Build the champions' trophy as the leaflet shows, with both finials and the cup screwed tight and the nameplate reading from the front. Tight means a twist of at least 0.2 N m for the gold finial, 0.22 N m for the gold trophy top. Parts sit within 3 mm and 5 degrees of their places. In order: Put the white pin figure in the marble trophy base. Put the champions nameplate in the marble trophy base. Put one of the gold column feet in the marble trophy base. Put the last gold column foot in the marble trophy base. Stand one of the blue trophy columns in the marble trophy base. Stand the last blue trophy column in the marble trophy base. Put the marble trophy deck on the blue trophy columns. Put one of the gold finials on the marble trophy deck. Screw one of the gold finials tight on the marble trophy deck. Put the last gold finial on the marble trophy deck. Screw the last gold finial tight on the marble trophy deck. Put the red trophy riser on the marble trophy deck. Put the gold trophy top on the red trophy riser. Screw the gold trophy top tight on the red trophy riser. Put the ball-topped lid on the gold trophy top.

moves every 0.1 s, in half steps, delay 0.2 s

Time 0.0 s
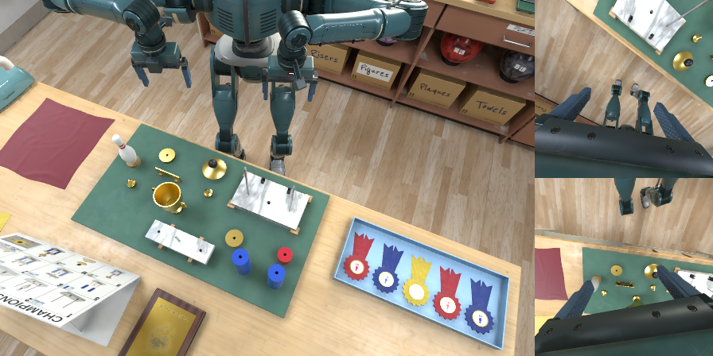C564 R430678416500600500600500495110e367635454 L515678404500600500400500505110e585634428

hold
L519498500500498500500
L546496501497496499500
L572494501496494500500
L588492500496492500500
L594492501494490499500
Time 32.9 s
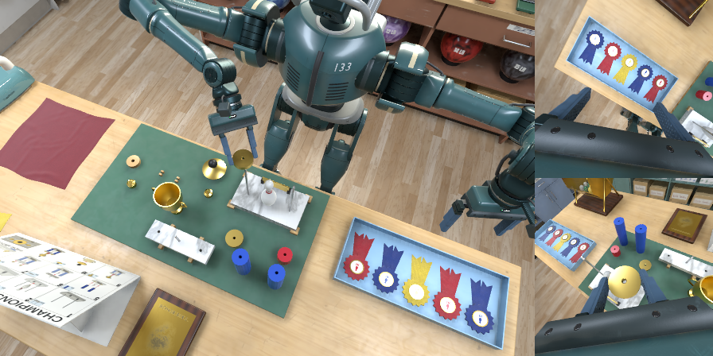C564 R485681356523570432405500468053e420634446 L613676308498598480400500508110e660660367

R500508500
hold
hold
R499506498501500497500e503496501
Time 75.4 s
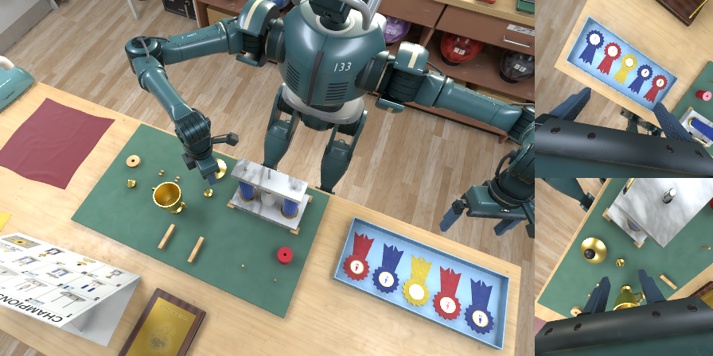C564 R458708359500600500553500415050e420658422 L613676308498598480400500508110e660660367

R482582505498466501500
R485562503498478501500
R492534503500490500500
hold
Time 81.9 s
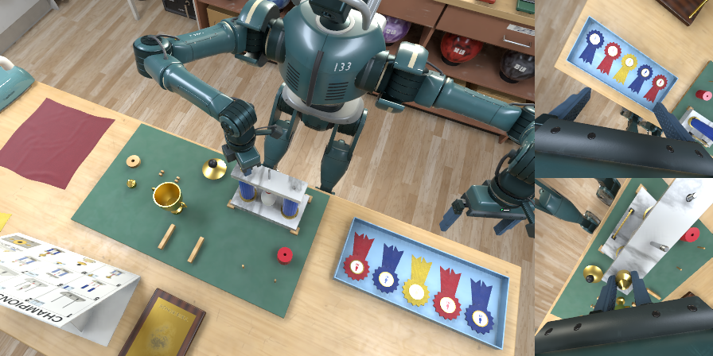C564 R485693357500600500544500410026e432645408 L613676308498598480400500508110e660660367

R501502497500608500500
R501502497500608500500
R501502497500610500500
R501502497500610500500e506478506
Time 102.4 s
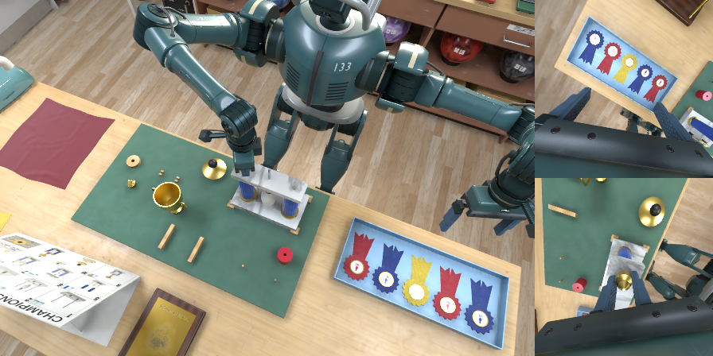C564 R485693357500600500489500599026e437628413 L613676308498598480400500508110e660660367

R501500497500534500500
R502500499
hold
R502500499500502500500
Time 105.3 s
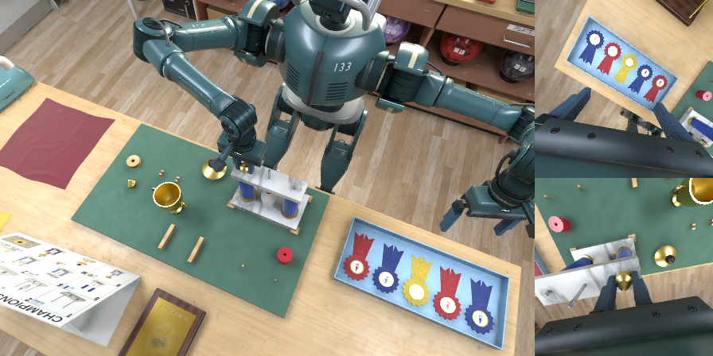C564 R485693357500600500408500540026e434636411 L613676308498598480400500508110e660660367

R500500500500532500500
R500500500500520500500
hold
hold
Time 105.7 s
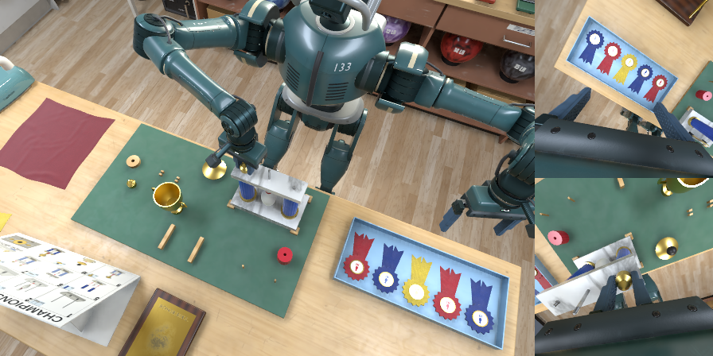C564 R485693357500600500417500556027e435634412 L613676308498598480400500508110e660660367

R500500500500524500500
R500500500500544500500
R502500499500534500500
hold
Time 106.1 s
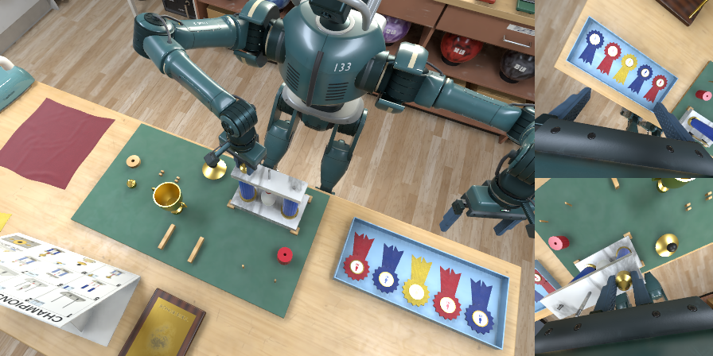C564 R485693357500600500424500565026e435633412 L613676308498598480400500508110e659660367

hold
hold
R500500500500524500500
R500500500500544500500
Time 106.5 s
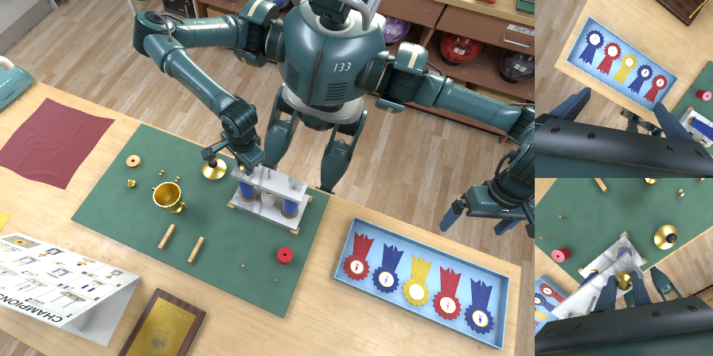C564 R485693357500600500434500575025e435632412 L613676308498598480400500508110e659660367

R502500499500534500500
R502500499500514500500
hold
hold
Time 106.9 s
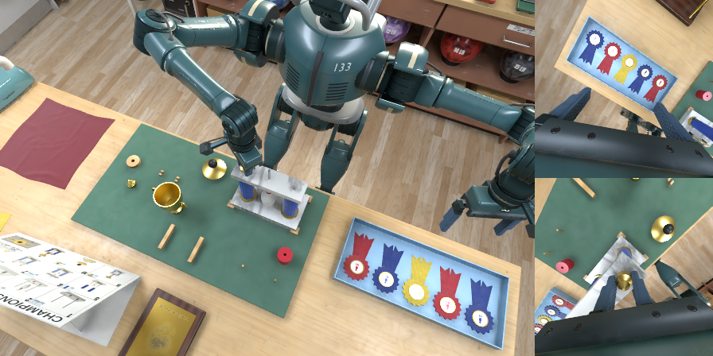C564 R485693357499600500450500587027e436631412 L613676308498598480400500508110e659660367

R499500498500524500500
R499500498500544500500
R502500499500534500500
hold
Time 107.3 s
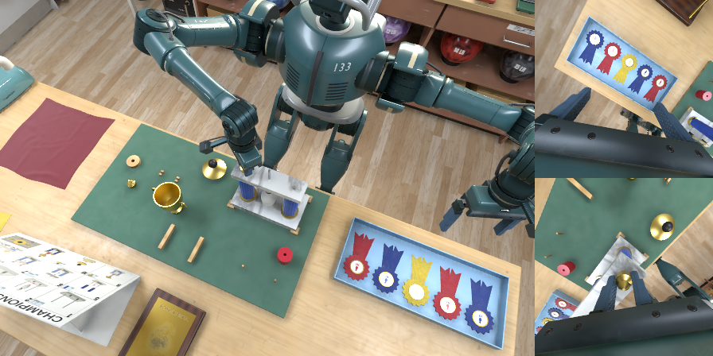C564 R485693357499600500453500588026e436631412 L613676308498598480400500508110e659660367

hold
R502500499499522498500
R502500499500542500500
R502500499500532500500
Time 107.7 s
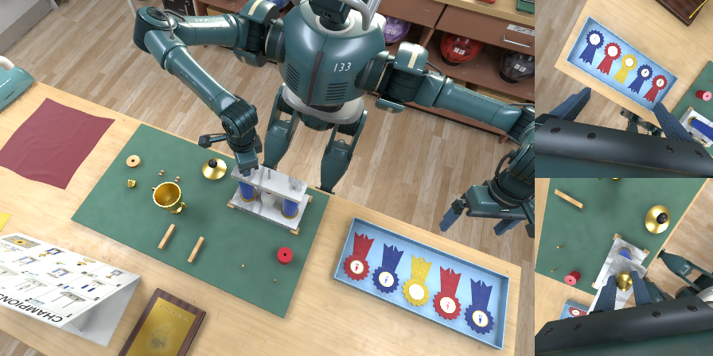C564 R485693357499600500471500596026e437630412 L613676308498598480400500508110e659660367

hold
hold
R501500497500524500500
R501500497500544500500
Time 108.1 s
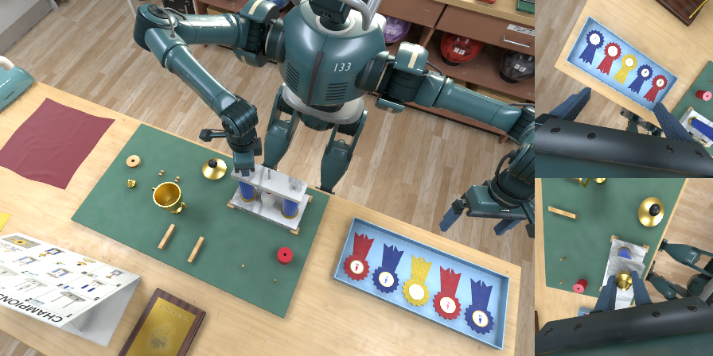C564 R485693357499600500491500600026e437629412 L613676308498598480400500508110e660660367

R501500497500534500500
hold
hold
R501500497500526500500
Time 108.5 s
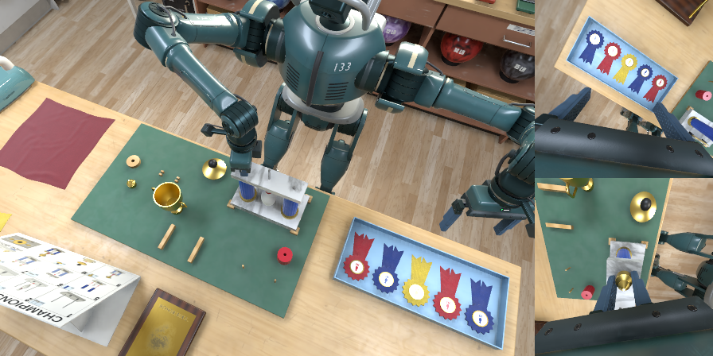C564 R485693357499600500511500599026e438628413 L613676308498598480400500508110e659660367

R499500498500544500500e508484505
R499500498500534500500
R499500498500514500500
hold
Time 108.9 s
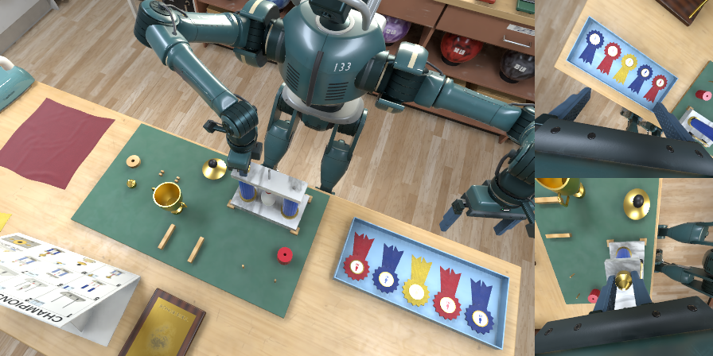C564 R485693357499600500527500596027e439626413 L613676308498598480400500508110e660660367

hold
R501500497500480500511
R501500497500456500500
R499500498500430500500
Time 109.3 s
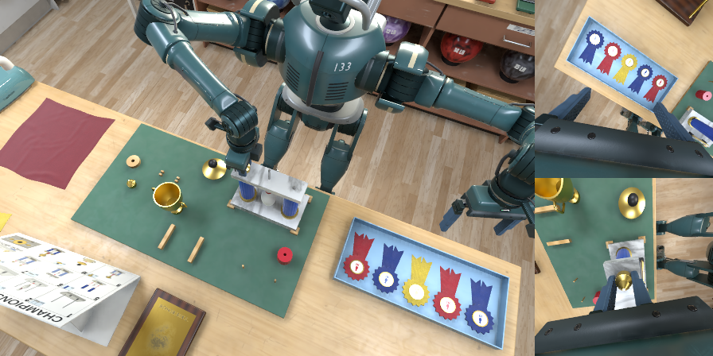C564 R485693357499600500533500595026e439626413 L613676308498598480400500508110e660660367

R498500501499410498500
R501500502499402498500
R500500500498400501500
R500500500498400501500e492518495
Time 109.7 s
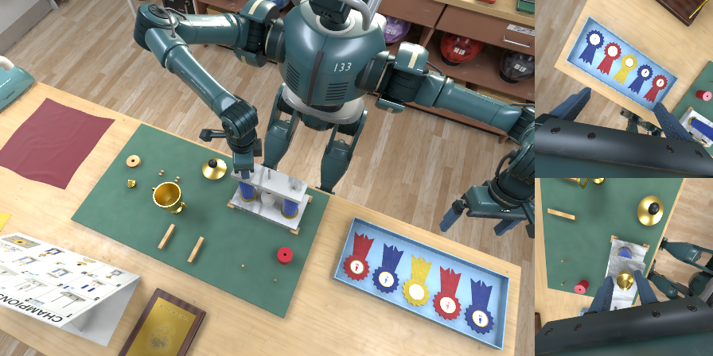C564 R485693357499600500494500600037e437629412 L613676308498598480400500508110e660660367

R500502500500404500500
R501500502500420500500
R500500500500442500463
R500500500500470500500
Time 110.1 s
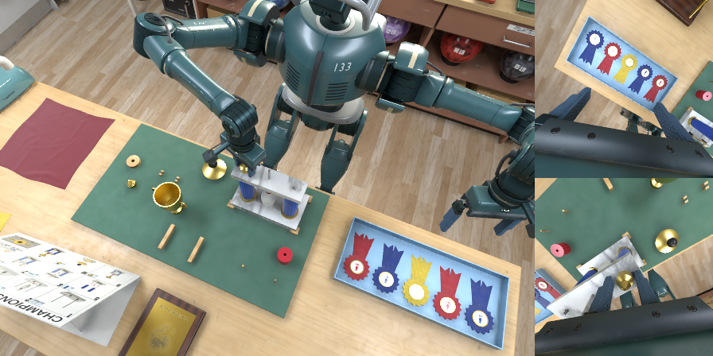C564 R485693357500600499422500563037e435634411 L613676308498598480400500508110e660660367

R500500500500490500500
hold
R502500499500502500500
R502500499500514500500
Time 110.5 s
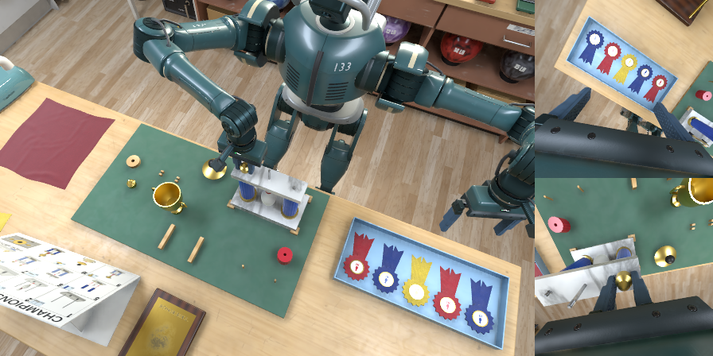C564 R485694357500600500408500539027e434636411 L613676308498598480400500508110e660660367

R502500499500526500500
R502500499500534500500
R503500501500532500500e505488504
R503500501500520500500
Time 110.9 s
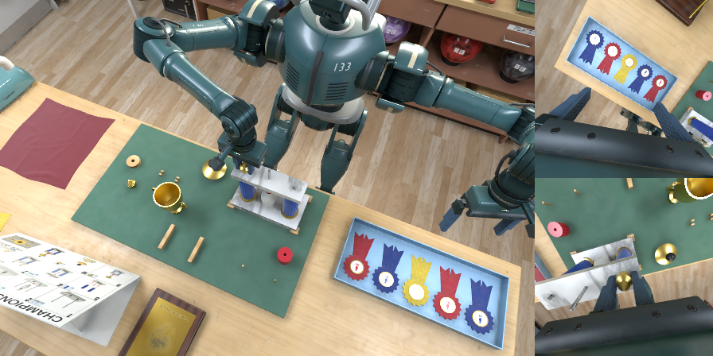C564 R485694357499600500412500548027e434635411 L613676308498598480400500508110e660660367

hold
hold
R502500499499526498500
R502500499499544498500
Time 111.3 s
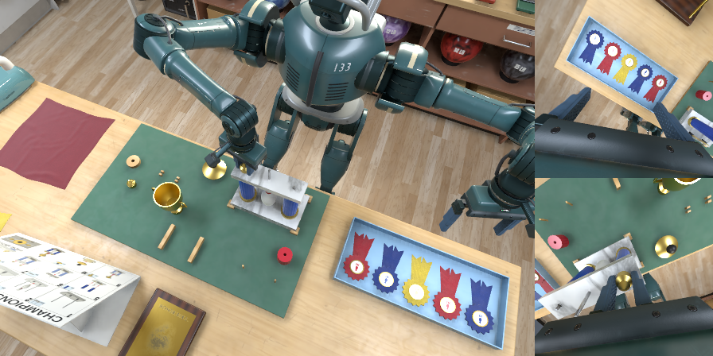C564 R485694357499600500420499560026e435634411 L613676308498598480400500508110e659660366

R502500499500534500500
hold
hold
R500500500500500500500
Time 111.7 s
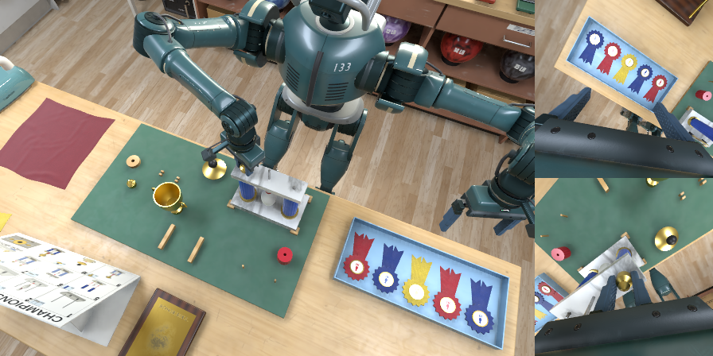C564 R485694357499600499433500574026e435633412 L613676308498598480400500508110e659660366

hold
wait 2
R502500499500500500511
hold
R500500500
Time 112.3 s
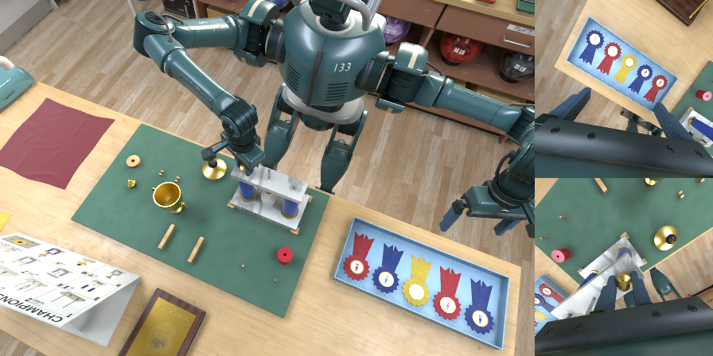C564 R485694357499600499434500575026e435633412 L613676308498598480400500508110e659660366

hold
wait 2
R500470500500502500500
R500442500
R487436501500498500500
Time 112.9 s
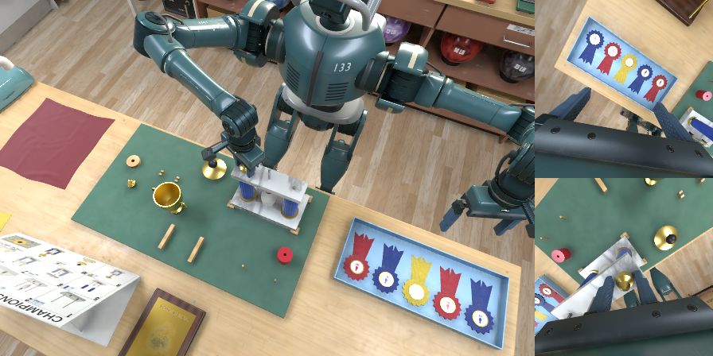C564 R485693357499600499434500575037e435633412 L613676308498598480400500508110e659660366

R467448505502492499514
R431466507502478499500
R404482510500464500500
R391494511500456500500
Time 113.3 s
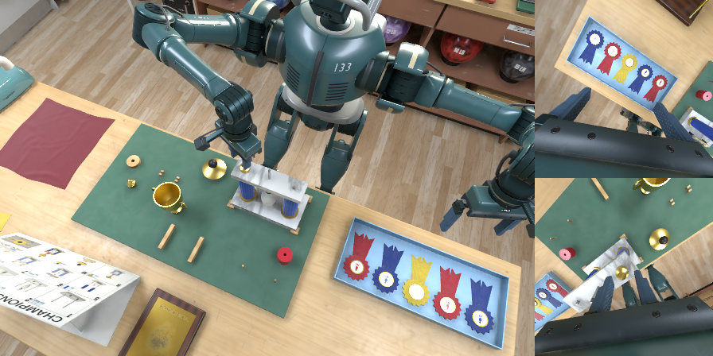C564 R482681357499600500433500574040e435629415 L614676308498598480400500508110e659660366

R389500512500450500500
R392504513500444500500e464526547
R395508511500440500500
R398520511500438500500
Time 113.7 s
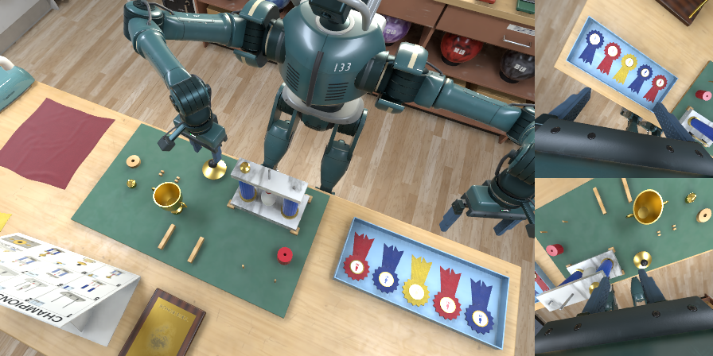C564 R459679360500600500413500549051e425635425 L613676308498598480400500508110e659660367

R402534511499438503500
R409546511499436503500
R417556508500434500500
R423566507500436500500
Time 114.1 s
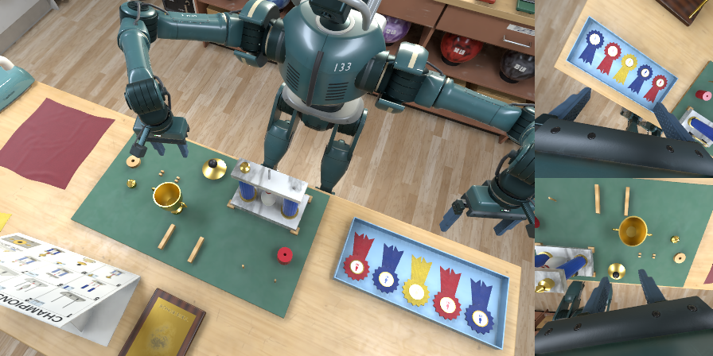C564 R437684363500600500400500506051e419642434 L613676308498598480400500508110e660660367

R426574507498436501500
R427576509498436501500e489530516
R427576509500438500500e493526514
R426576507498440501500
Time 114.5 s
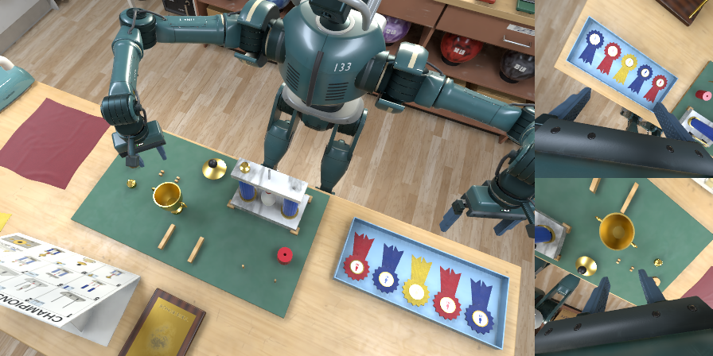C564 R420697365501600500409501459051e416651439 L613676308498598480400500508110e660660367

R426578507498444501500
R426578507501450502500
R426576507501456502500
R438564507498466501500
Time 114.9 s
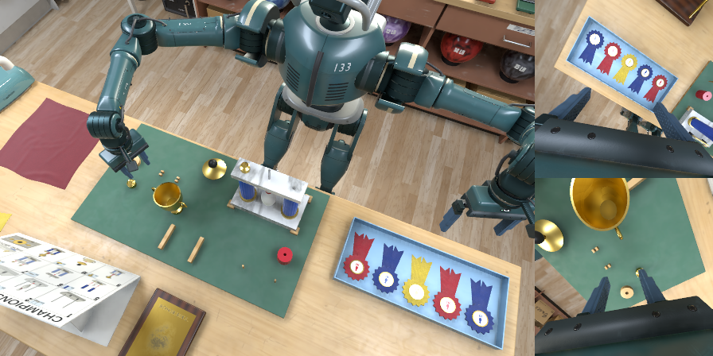C564 R404714368501600500436501423051e414657441 L613676308498598480400500508110e659660366

R453548504498476501500
R475526502
hold
hold
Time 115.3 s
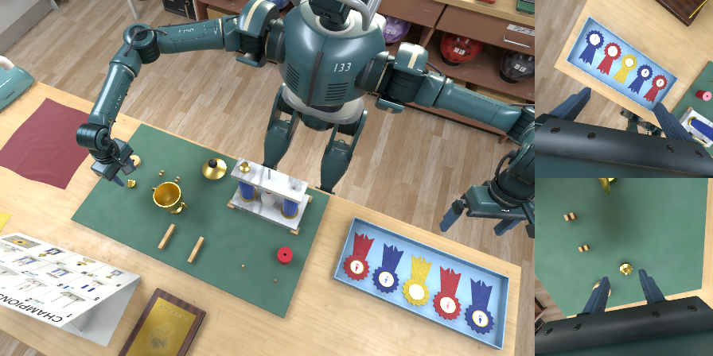C564 R391728370500600501458501409051e414663439 L613676308498598480400500508110e659660366

hold
R500528500
R500556500498498501500
R500564500
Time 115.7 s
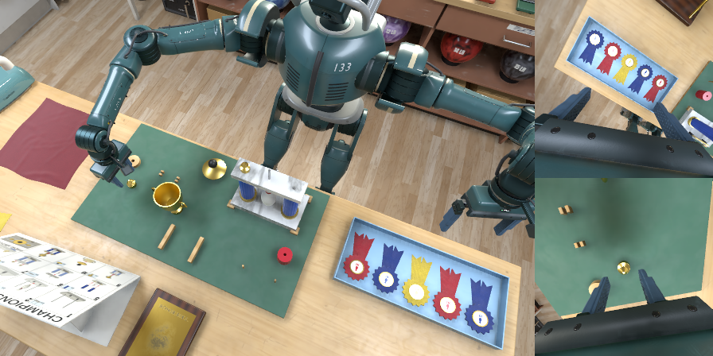C564 R390729370500600501459501409051e414663439 L613676308498598480400500508110e659660366

R500550500
R500528500
hold
hold
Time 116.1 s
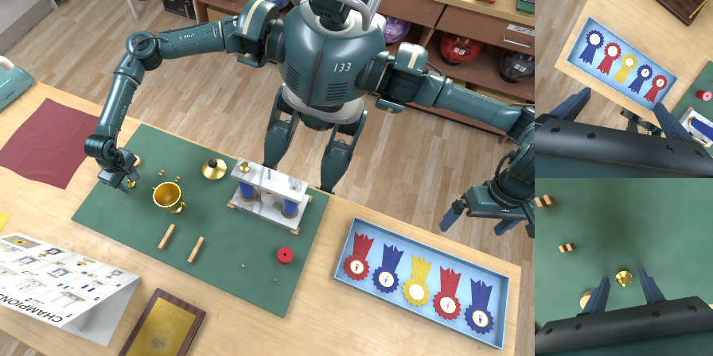C564 R390741370499600500460500409051e414668437 L613676308498598480400500508110e659660366

R502498499500500500460
R500500500500500500460
R500500500500500500460
R500500500500500500463
